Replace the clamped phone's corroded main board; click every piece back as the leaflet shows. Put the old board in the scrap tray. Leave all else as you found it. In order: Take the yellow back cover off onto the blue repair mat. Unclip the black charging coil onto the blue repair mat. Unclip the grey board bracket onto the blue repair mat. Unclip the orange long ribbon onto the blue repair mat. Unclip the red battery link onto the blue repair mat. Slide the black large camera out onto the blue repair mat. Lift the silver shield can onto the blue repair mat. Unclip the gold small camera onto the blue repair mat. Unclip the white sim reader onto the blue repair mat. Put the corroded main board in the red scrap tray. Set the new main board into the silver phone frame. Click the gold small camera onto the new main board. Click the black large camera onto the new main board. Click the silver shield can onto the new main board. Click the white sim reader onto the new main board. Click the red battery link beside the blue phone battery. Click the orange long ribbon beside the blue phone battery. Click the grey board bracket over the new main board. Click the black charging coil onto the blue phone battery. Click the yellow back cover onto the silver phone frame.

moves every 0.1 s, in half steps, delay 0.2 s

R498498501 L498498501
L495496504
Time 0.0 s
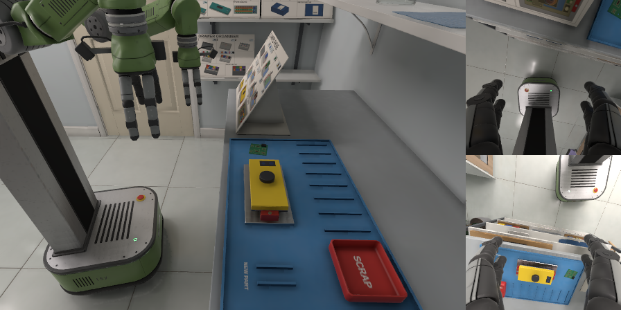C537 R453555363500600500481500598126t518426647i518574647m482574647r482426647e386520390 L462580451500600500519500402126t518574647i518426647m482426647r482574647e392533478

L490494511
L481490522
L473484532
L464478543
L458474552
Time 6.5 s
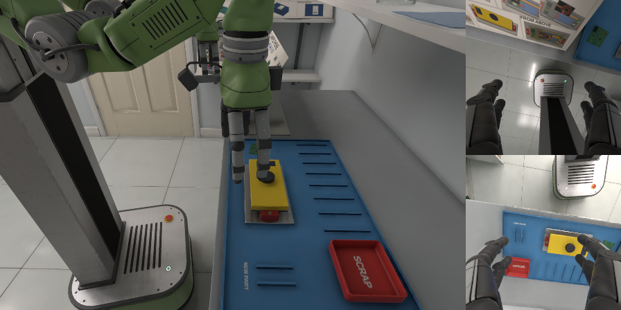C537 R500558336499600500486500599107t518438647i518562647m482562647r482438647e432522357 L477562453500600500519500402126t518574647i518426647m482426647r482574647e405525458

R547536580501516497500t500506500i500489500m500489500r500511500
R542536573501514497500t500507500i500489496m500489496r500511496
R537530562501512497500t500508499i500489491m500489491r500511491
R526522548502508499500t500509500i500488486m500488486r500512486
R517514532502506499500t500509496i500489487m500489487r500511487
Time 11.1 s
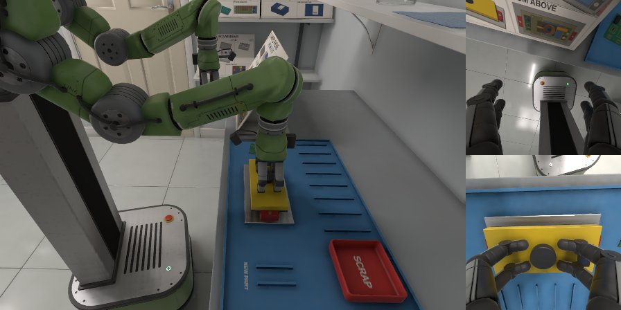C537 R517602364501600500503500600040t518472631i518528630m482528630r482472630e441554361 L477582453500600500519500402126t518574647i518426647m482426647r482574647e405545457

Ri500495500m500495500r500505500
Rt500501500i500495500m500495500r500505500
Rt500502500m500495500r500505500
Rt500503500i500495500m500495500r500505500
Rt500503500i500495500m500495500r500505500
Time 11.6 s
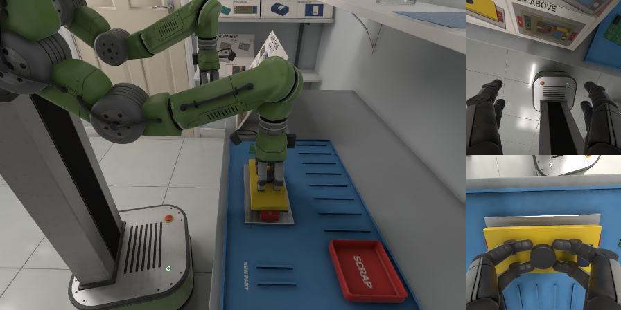C537 R517602364500600500503500600027t518478631i518521630m482521630r482479630e441554361 L477582453500600500519500402126t518574647i518426647m482426647r482574647e405545458

Rt500504500i500495500m500495500r500499500
Rt500504500i500501500m500501500r500499500
Rt500499500i500499500m500499500r500501500
Rt500505496i500490495m500489494r500513494
Rt500511493i500481489m500480489r500521489
Rt500512493i500481488m500480488r500520488
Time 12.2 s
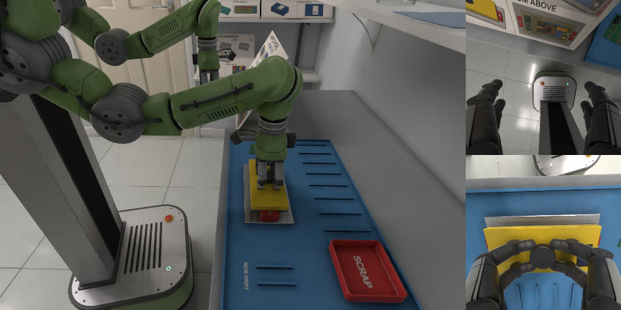C537 R517602364500600500503500600019t518482631i518517631m482517631r482481631e441554361 L477582453500600500519500402126t518574647i518426647m482426647r482574647e405545458

Rt500511494i500482489m500481488r500520488
Ri500482489r500520488
Rm500481488
Rt500511494i500481489r500521488
Ri500481488m500480487r500521487
R498494501t500511493i500480488
hold
Rr500522487
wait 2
R497492499
hold
R498490501t500512493i500479486m500478486r500523485
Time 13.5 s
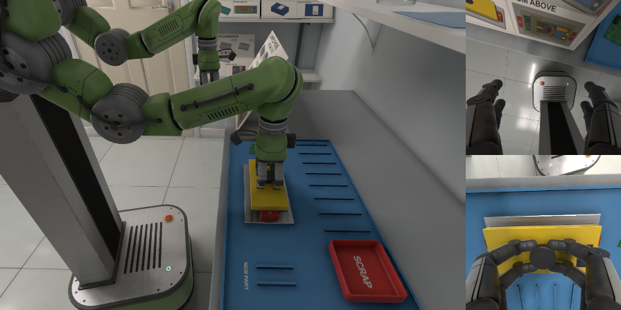C537 R517602364500600500503500600012t519485629i518513629m482514629r482484630e441554361 L477582453500600500519500402126t518574647i518426647m482426647r482574647e405545458

hold
R498496501
Rt499512493
R497496499
R497494499
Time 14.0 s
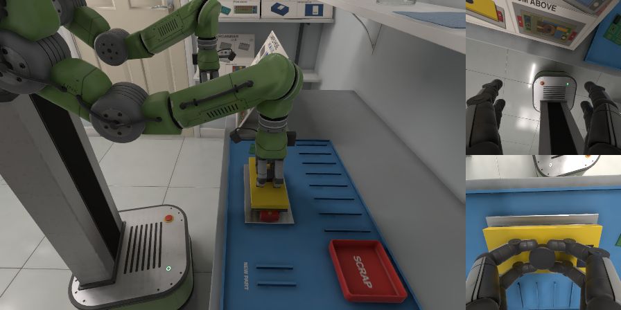C537 R517601364500600500503500600012t519485629i518513629m482513629r482484630e441554361 L477582453500600500519500402126t518574647i518426647m482426647r482574647e405545457

R497492499
R498490501
R498486501
R501484502
R511484500
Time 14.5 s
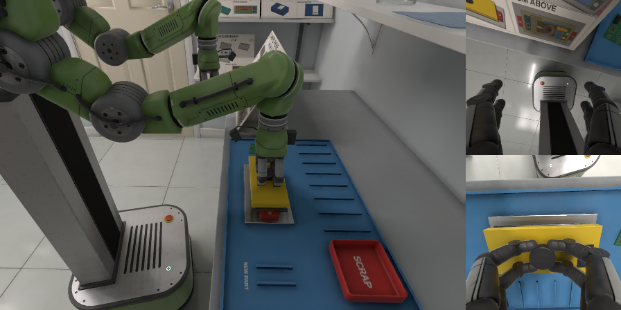C537 R517600364500600500503500600012t518485629i518513629m482513629r482484630e441553361 L477582453500600500519500402126t518574647i518426647m482426647r482574647e405545458

R523484498
R548490498
R567498498
R589508497t500513491i500478485m500477484r500524484
R601514496
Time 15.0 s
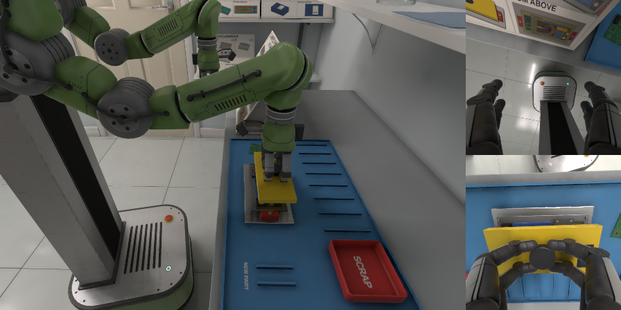C537 R520596364500600500503500600012t518485629i518513629m482513629r482484630e447551361 L477582453500600500519500402126t518574647i518426647m482426647r482574647e405545458

R610520496
R608522495
R593522497
R573522497
R550522499
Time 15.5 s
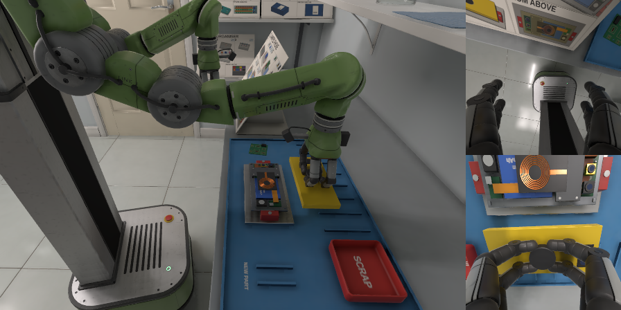C537 R548601363499600500503500600012t518485629i518513629m482513629r482484630e471544362 L477582453500600500519500402126t518574647i518426647m482426647r482574647e404545458

R532520499
R515516500
R504510498
R497506499t500512492i500480487m500479486r500523485
R497504499t500509495i500485491m500484490r500518489
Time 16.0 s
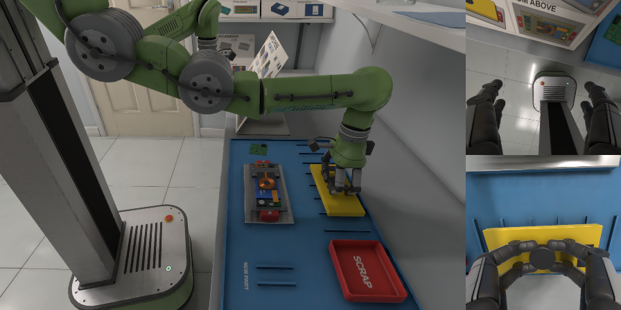C537 R560607363499600500503500600012t518485629i518513629m482513629r482484630e484538362 L477582453500600500519500402126t518574647i518426647m482426647r482574647e404545458

R498502501
Rr500518490
Rm500483490
hold
Rt500507497i500488494m500487493r500514493
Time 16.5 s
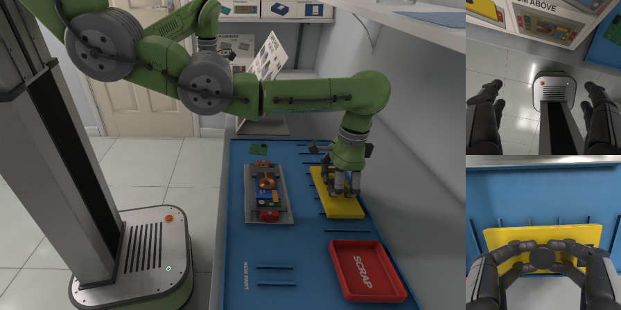C537 R560608363500600500503500600012t518485629i518513629m482514629r482484630e483539361 L477582453500600500519500402126t518574647i518426647m482426647r482574647e404545458

Rt500502499i500495498m500495498r500505498
Rt500499500i500500501m500500501r500501500
Ri500501500m500501500r500499500
Rt500499499i500501499m500501499r500499499
Rt500498499i500502499m500502499r500499499
Rt500494499i500506499m500506499r500495499
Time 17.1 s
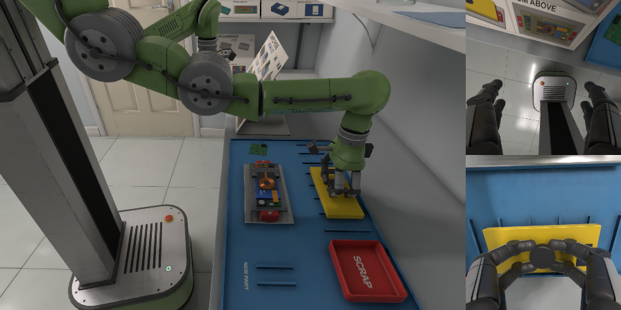C537 R560608363500600500503500600016t518483630i518514630m482515631r482483631e483539361 L477582453500600500519500402126t518574647i518426647m482426647r482574647e404545458

Rt500488501i500514500m500514500r500489500
Rt500489501i500515500m500513500r500488499
Rt500495501i500509501m500508500r500493500
Rt500500501i500502501m500502501r500498501
Rr500501501
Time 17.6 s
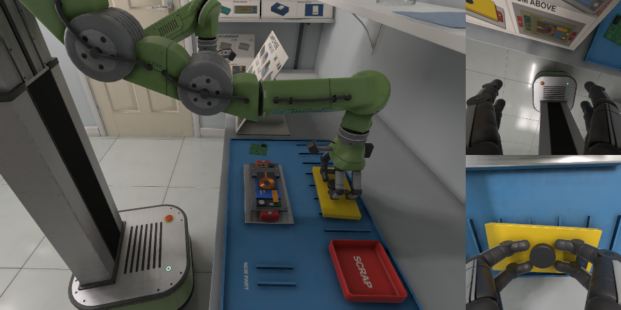C537 R560608363500600500503500600038t518472630i518526629m482526630r482473630e483539361 L477582453500600500519500402126t518574647i518426647m482426647r482574647e404545458

hold
Rm500499500
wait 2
R497492499t500496501i500504501m500504501r500496501
R496484500500502500500
R485476500500514500500
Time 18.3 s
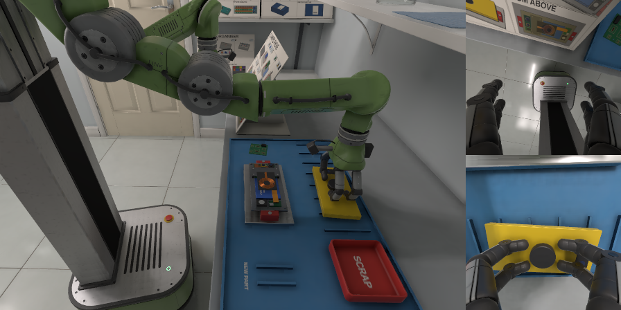C537 R560608363500600500503500600040t519472631i518528630m482528631r482472631e483539361 L477582453500600500519500402126t518574647i518426647m482426647r482574647e404545458

R472472502500528500500m500502500r500498500
R452474500500546500500
R436476500500564500500
R420480499501580502500
R414482499501588502500
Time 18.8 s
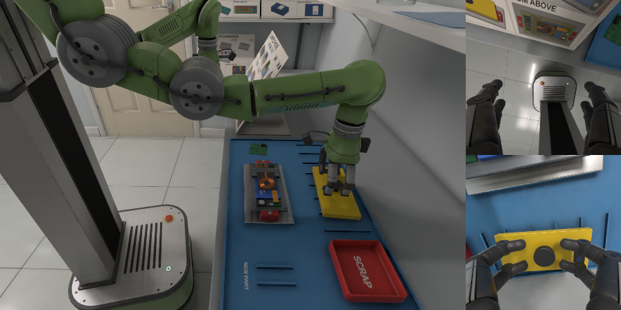C537 R557603362501600500516500599048t519468632i518532631m482532632r482468632e478542361 L477582453500600500519500402126t518574647i518426647m482426647r482574647e404545458

R411486498501590502500
R410488501501592502500
R412492500501590502500
R417496500501586502500
R428500500502574504500
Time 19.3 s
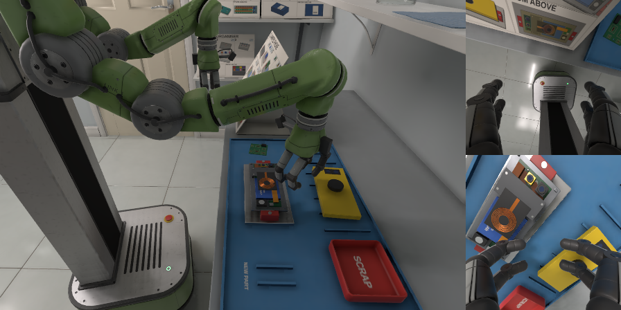C537 R535598362502600500582499557048t519468632i518532631m482532631r482467632e458553361 L477582453500600500519500402126t518574647i518426647m482426647r482574647e404545458

R443504500502560504500
R462506499501540502500
R476508500499524503500
R487506499499512503500
hold
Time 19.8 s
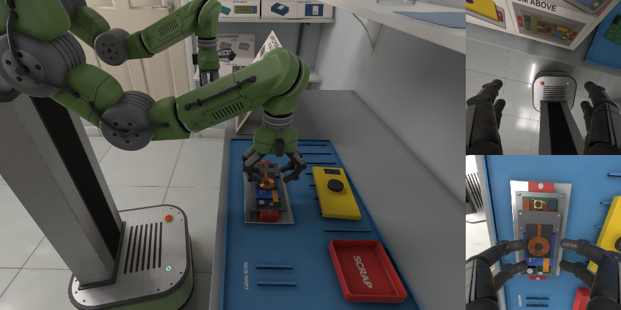C537 R519598362501600500600499502048t519468632i518532631m482532631r482467632e444558361 L477582453500600500519500402126t518574647i518426647m482426647r482574647e405545458

R497500499500500500500
hold
R498500501
R500508500
R500514500
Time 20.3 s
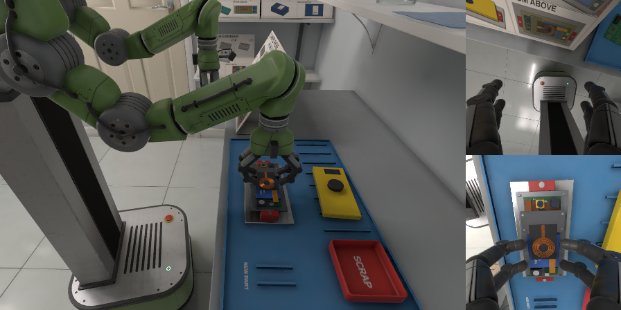C537 R517599362500600500600500497048t519468632i518532631m482532631r482467632e443559361 L477582453500600500519500402126t518574647i518426647m482426647r482574647e405545458

R499516498
R497514499
R497510499
R498508501
hold
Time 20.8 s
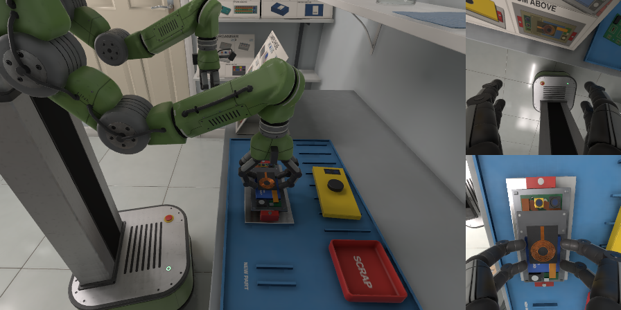C537 R517603362500600500600500497048t519468632i518532631m482532631r482467632e443560361 L477582453500600500519500402126t518574647i518426647m482426647r482574647e405545458

R498500501
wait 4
R498500501
hold
hold
Rt500502499i500498499m500497499r500503499
Rt500504499i500496499m500495499r500505499
Rt500504499r500500499
Rt500503500i500495500m500495500
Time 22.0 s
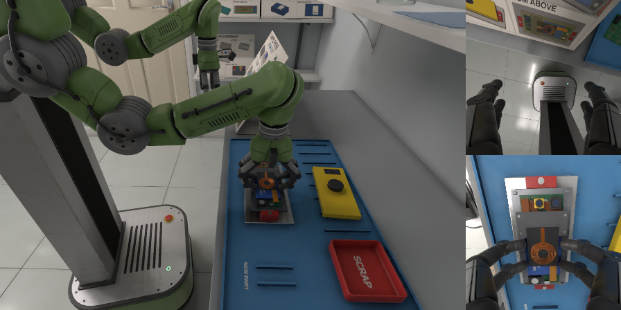C537 R517604362500600500600500497048t519468632i518532631m482532631r482467632e442561361 L477582453500600500519500402126t518574647i518426647m482426647r482574647e405545458

Rt500506500i500495500m500499500
Rt500501500i500498500m500501500
Rt500505498i500495498m500494498r500506499
hold
hold
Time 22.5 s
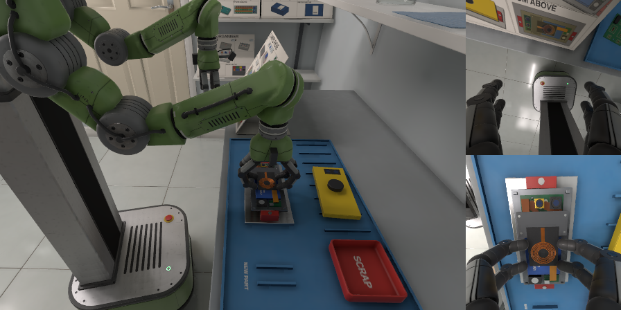C537 R517604362500600500600500497040t519472631i518528631m482528631r482468631e442561361 L477582453500600500519500402126t518574647i518426647m482426647r482574647e405545458

Rr500503499
Rm500496499
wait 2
R497498499
R497496499
hold
R497494499
hold
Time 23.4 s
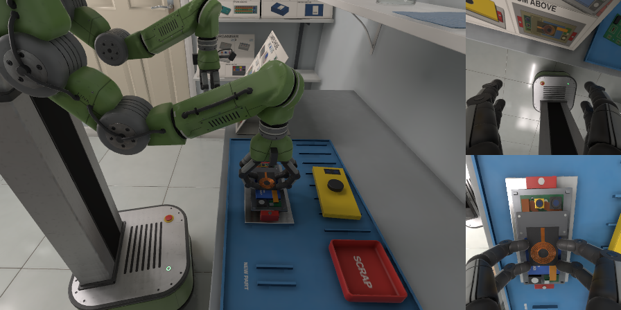C537 R517604362500600500600500497038t519472631i518527630m482527630r482472630e442561361 L477583453500600500519500402126t518574647i518426647m482426647r482574647e405545458

R498492501
hold
R500494500
R500492500
R497490499
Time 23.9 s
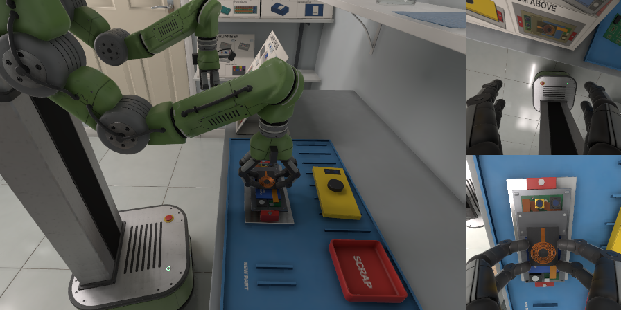C537 R517603362500600500600500497038t519473631i518527630m482527630r482472630e443560361 L477582453500600500519500402126t518574647i518426647m482426647r482574647e405545458

R496488491
R497484479
R498482461
R498484446
R496486427
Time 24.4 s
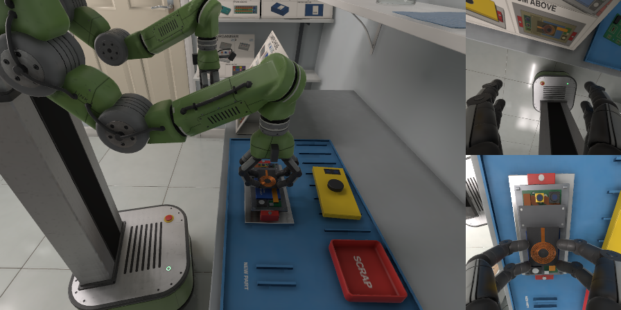C537 R517600359500600500600500497038t519473631i518527630m482527630r482472630e443559360 L477582453500600500519500402126t518574647i518426647m482426647r482574647e405545457

R494490415
R494500410
R496508409
R496522414
R495536421
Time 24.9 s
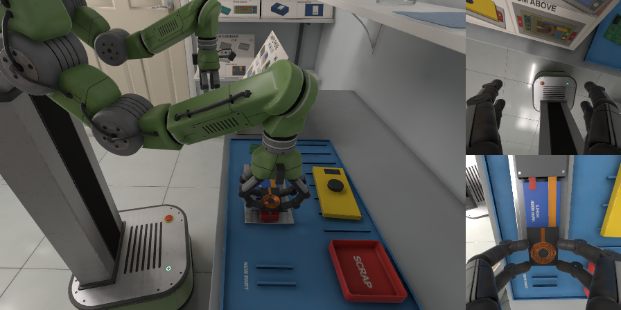C537 R516598339500600500600500497038t519473631i518527630m482527630r482472630e444557356 L477582453500600500519500402126t518574647i518426647m482426647r482574647e405545458

R496544443
R497548464
R498540481
R499530492
R498520501
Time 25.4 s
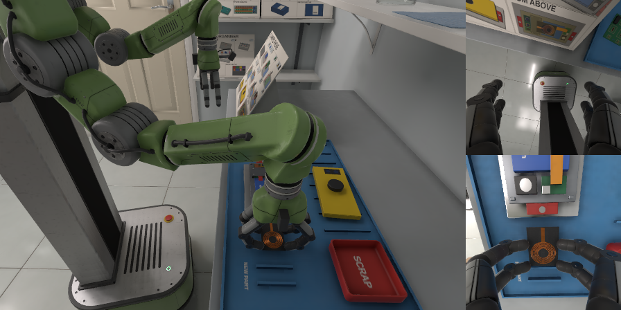C537 R516608323500600500600500497038t519473631i518527630m482527630r482472630e446560351 L477582453500600500519500402126t518574647i518426647m482426647r482574647e405545458

R499512503
R498506501
R498504501
hold
hold
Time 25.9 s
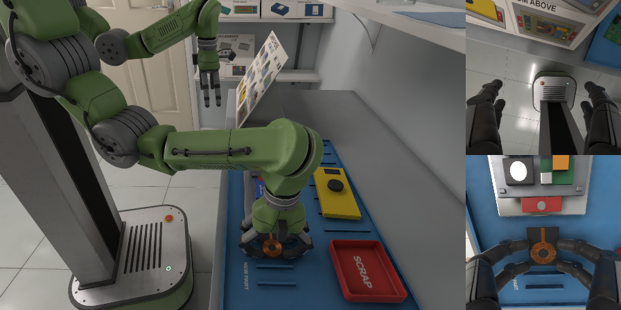C537 R516613323500600500600500497038t519473631i518527630m482527630r482472630e445561351 L477582453500600500519500402126t518574647i518426647m482426647r482574647e405545458

Rt500503499i500497499m500497499r500501500
Rt500501500i500499500m500499500
Rt500499500i500501500m500501500r500499500
Rt500498500i500502500m500502500r500498500
Rt500497500i500503500m500503500r500497500
Rt500497500i500504500m500503500r500497500
Rt500497500i500504500m500504500r500497501
Ri500504500m500504500
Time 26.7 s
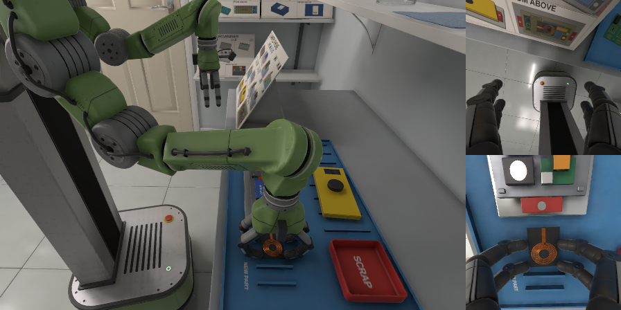C537 R516613323500600500600500497042t519470631i518529630m482529630r482470630e445561351 L477582453500600500519500402126t518574647i518426647m482426647r482574647e405545457

Rr500499500
Rt500499501i500502501
hold
hold
Rm500500501r500500501
